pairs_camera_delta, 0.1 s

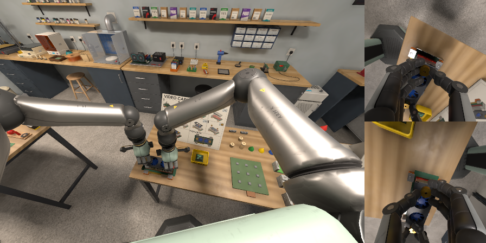R -59 219 643, 1 72 70, 16 69 -71, 20, tips 0 -18 145, 23 14 145, 0 19 147, -23 13 145. L -193 200 661, 1 72 69, -16 -68 71, 19, tips 0 17 144, 23 -10 145, 0 -19 147, -23 -9 144. Base. Head -10 46. Camera 702, 0 -69 -72

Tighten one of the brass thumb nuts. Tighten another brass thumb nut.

R: position x=+0 y=+1 z=-1 rotation rx=-0.1 ry=+19.4 rz=+20.2 grip=-15 thumb thumb_x=+0 thumb_y=+7 thumb_z=-2 index index_x=+0 index_y=+0 index_z=+0 middle middle_x=+0 middle_y=-9 middle_z=-3 ring ring_x=+0 ring_y=+1 ring_z=+0 | L: position x=+1 y=+1 z=-1 rotation rx=+0.4 ry=+19.4 rz=+20.2 grip=-15 thumb thumb_x=+0 thumb_y=-4 thumb_z=-1 index index_x=+0 index_y=-2 index_z=+1 middle middle_x=+0 middle_y=+7 middle_z=-2 ring ring_x=+0 ring_y=-2 ring_z=+1 | base forward=+0 left=+0 turn_left=+0.0
